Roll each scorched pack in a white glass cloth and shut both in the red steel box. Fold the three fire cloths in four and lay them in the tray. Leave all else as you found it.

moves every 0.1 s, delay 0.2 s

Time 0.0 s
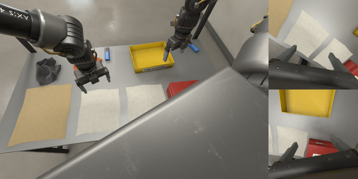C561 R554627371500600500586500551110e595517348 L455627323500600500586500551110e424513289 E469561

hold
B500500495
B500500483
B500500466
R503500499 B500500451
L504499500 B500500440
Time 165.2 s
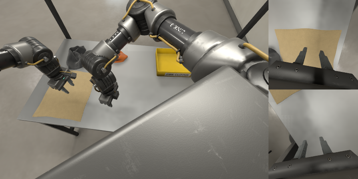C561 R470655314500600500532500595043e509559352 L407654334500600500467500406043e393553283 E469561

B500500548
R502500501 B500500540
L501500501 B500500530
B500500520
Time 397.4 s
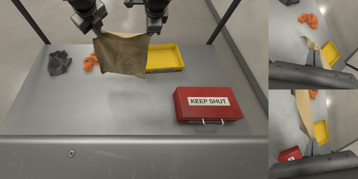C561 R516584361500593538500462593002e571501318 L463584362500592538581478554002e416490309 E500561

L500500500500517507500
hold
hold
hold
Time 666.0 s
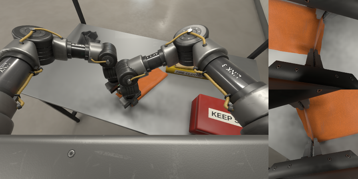C561 R495665315501600505575495566006e546568326 L477665335505600501425505434004e419569328 E500561

R501493500 L500493500
R500496501 L500496500
hold
hold
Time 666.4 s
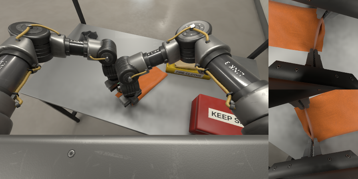C561 R496661315502600505575495566006e546566327 L477661335505600501425505434003e419567328 E500561

hold
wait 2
R499502499 L499502499
R499504498 L498504498
R497507496501500501500 L496506497
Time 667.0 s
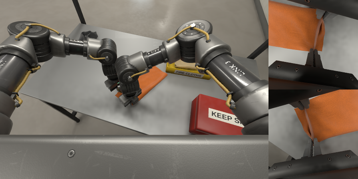C561 R495661315502600505575495566006e546566327 L477661335505600501425505434003e419567328 E500561

R496509496502500502500 L495507495
R496509495502500502500 L494508495
R497507497502500502500 L495506496500500501510
R498504498 L496504497500500500505
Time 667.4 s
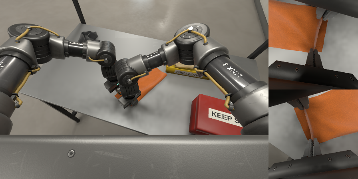C561 R494664314500600507575496566005e546569326 L476663334505600501425505434003e418568327 E500561

R499502499501500501500 L498502497500500500510
L498501498
L499500498500500500512
L498499498
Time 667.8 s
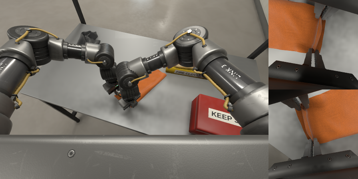C561 R493665313498600509575496566005e546570326 L474665333505600501425504434006e416570327 E500561

L498498498501500501510
L497497498502500501500
L497496497502500501503
L499495497
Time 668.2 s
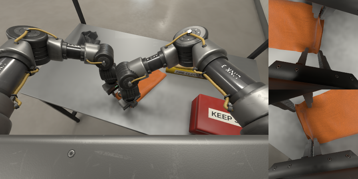C561 R493665313498600509575496566005e546570326 L474664332504600502425505434033e416569327 E500561

L502494498501500500503
L506494497
L507494497
L506496498
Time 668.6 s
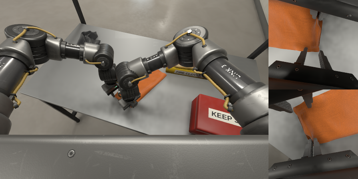C561 R493665313498600509575496566005e546570326 L474662331504600504425505434039e416568327 E500561

Le499511497
Le496517495
R500501500 L500500500
L502499499
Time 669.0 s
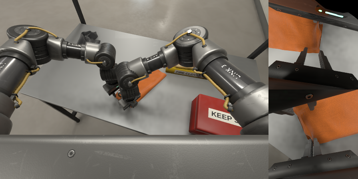C561 R493665313498600509575496566005e545570326 L475661330504600504425506434039e417569327 E500561

R500500500501500500495 Le504496502
L502499499
R500500500
hold
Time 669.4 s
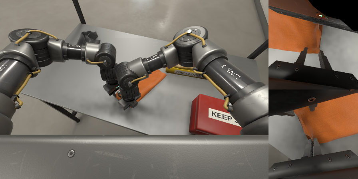C561 R493665313498600509575495566003e545570326 L476661330504600504425506434039e417571327 E500561

hold
hold
hold
L499501499
L498503498e500496501
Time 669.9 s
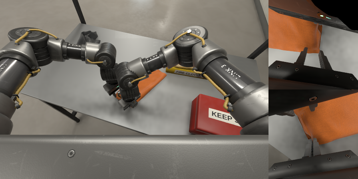C561 R493665313498600509575495566003e545570326 L476661330504600504425506434039e417571327 E500561

L496506496e500495501
L496507495e499495501
L496508495e498501499
L497508497
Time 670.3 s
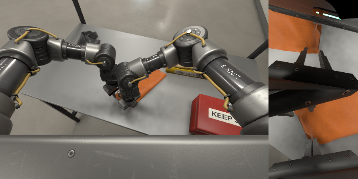C561 R493665313498600509575495566003e545570326 L475662329504600504425505434039e417570327 E500561

L499508499
L500507500
L500506500
L500505500
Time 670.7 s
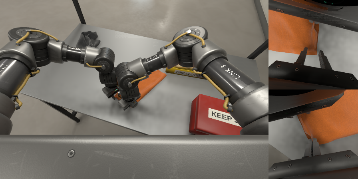C561 R493666313498600510575495566003e545571326 L474666328504600504425505434039e416572326 E500561

hold
L500502500
hold
hold
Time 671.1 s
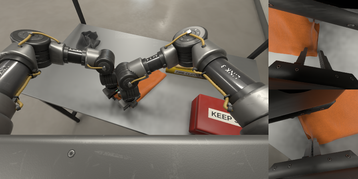C561 R493666313498600510575495566003e545571326 L474667328504600504425506434039e416573326 E500561

L501501500500500500497
L501501501500500500493
L502501501
L502501502500500500489
L502501501
L502501501500500500497
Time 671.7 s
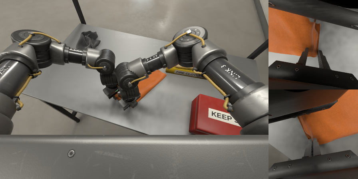C561 R493666313498600510575495566003e545571326 L475668329504600504425506434029e417573326 E500561

L502501501
L501501502500500500496
L502501502
L502501501500500500495
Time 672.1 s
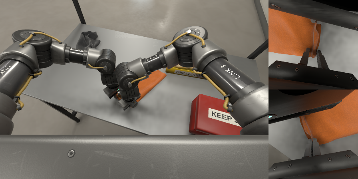C561 R493666313498600510575495566003e545571326 L475667329504600504425506434022e417573327 E500561

L502501501
L501501501500500500496
L502501502
L502501502500500500493
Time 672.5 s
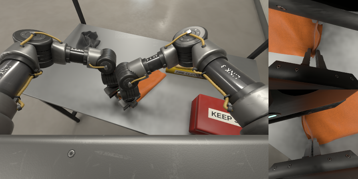C561 R493666313498600510575495566003e545571326 L476667330504600504425506434014e418573327 E500561

L503501502500500500493
L503502502
hold
hold
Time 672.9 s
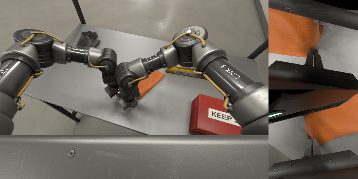C561 R493666313498600510575495566003e545571326 L477667330504600504425506434005e419573327 E500561

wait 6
R501500501
R502500501 L500501501
R503500502 L500500501
L500499501
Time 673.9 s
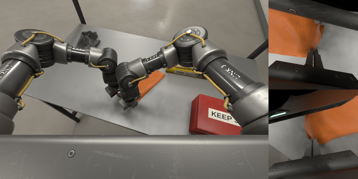C561 R494666314498600510575495566003e546571326 L477667331504600504425506434005e419573327 E500561

R502500502 L501498500
R502499501 L501496500499499499495
R502497501 L501494500
R502494501500500499500 L501491501498499498500
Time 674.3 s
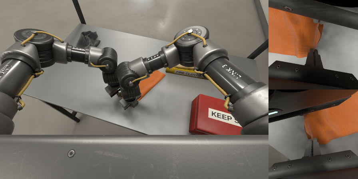C561 R495665314498600509575495566003e547570326 L477667331504600504425506434004e419572327 E500561

R502491501500499499500 L502489502498500498500
R502488501500499499500e497488502 L502486503498500498500
R502486501500499499500 L503485503499500498500
R502484500500499499500 L503483504499499498500
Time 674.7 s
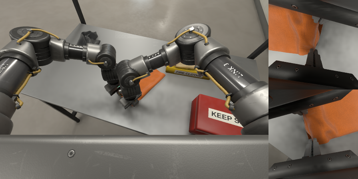C561 R495663314499600510574494567003e547569326 L478663331507600502426506434003e418570327 E500561

R501484500 L503483504499499498500
R501487500500500499500e498486502 L502486503
R501491500e495486501 L502491502499500499500
R500495500e497490501
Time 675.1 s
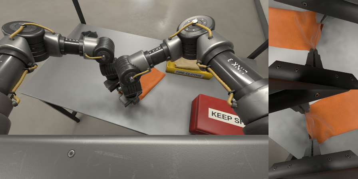C561 R496656315500600510574493567003e546562328 L479656333509600500426507433003e416566328 E500561

hold
hold
hold
L500500500499500500510
L500500500499500499507
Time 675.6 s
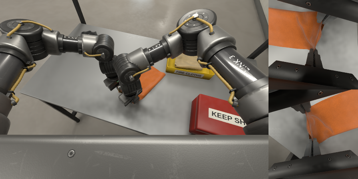C561 R496655315501600510574493567003e545559328 L479655333510600500426507433003e416565328 E500561

L499501500498500497500
L499501499497500496514
L499501499497501497500
L500501499497500498522
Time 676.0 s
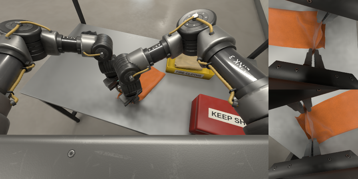C561 R496655315501600510574493567003e545560328 L479655333513599497426507433009e414566327 E500561

L500501499
L500501498499500500514
L499501497
L499501497500500500503
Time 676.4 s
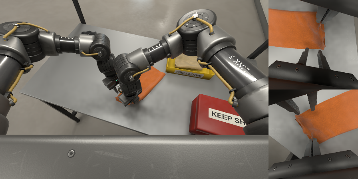C561 R496655315501600510574493567003e545560328 L479655333515599494427507432038e413566327 E500561

L499501498
hold
L500500499
hold
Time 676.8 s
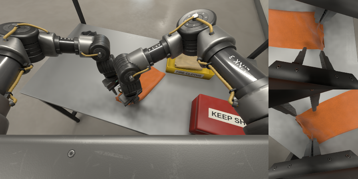C561 R496655315501600510574493567003e545560328 L478656332515599494427507433046e412567327 E500561

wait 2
R501500500501498501500 L500500497501498501500
R501501499503497503500 L500500494501495501500
R501501499505495506500 L500500488502491502500
R501501499507493508500 L499501485502487503497
R501501500508492509500 L499502484502485504500e508499502
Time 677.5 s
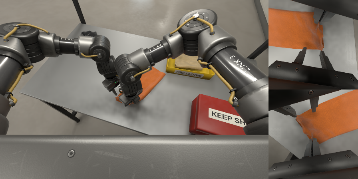C561 R496655314499599511572493569003e546560328 L478656331514599495428507431046e412567327 E500561

R501501500509491510500 L499502486502484504500e512496503
R500501501509491510500 L499503490503484504500e513494504
R499500500508492508500 L499504494502486504500e514497503
R499500500 L500508497501491503500e513497503
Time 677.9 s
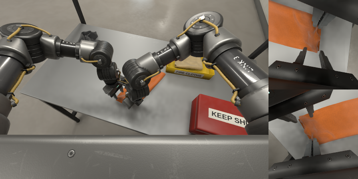C561 R496656315484596522565494576003e555563329 L478657325509600502445506417043e416567327 E500561

R499499500502498502500 L500511499501496502500e510499502
L499514499e507502501
R500500500 L499514500e504507499
L500512500e502510498
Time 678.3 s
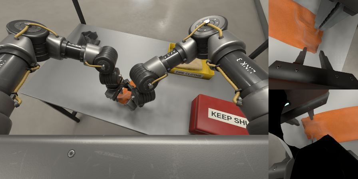C561 R496656315477594526561493579003e557564329 L478660323505600504454506411043e419566328 E500561

L500510500500500501500e502507499
L500508500e502506499
L500507500
L500506500
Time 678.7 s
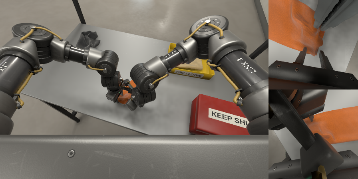C561 R496656315477594526561493579003e558564329 L477665323504600504454506411043e421569328 E500561

L500505500
L500503500
L500502499
hold
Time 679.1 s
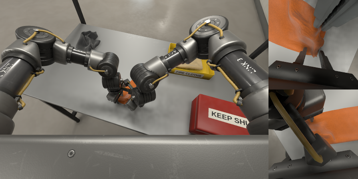C561 R496656315477594526561493579003e558564329 L477667324504600504454506411043e421571327 E500561

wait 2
L501501500500500499497
L501501501
L502501502
L502501503500500500497
